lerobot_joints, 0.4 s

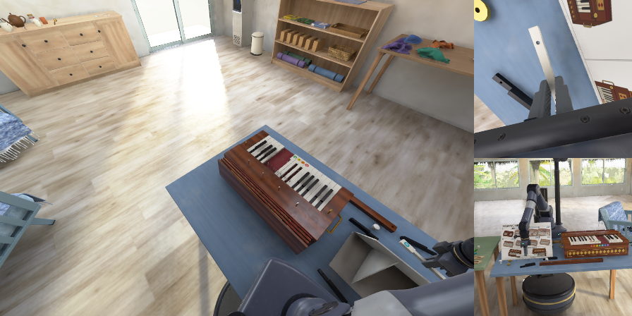R joints 33 56 76 0 48 -101, 490 -284 67, 0 0 -100, -93 38 0, 10. Torso joints 495. Base. Camera 2 198 775, 50 38 -78, 61 -79 0
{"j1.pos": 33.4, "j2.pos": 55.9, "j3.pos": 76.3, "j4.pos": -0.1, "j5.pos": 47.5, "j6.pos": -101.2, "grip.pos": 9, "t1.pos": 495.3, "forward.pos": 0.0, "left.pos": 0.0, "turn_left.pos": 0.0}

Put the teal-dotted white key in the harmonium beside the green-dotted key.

{"j1.pos": 27.9, "j2.pos": 44.5, "j3.pos": 81.2, "j4.pos": -0.2, "j5.pos": 54.3, "j6.pos": -81.6, "grip.pos": 0, "t1.pos": 495.3, "forward.pos": 0.0, "left.pos": 0.0, "turn_left.pos": 0.0}
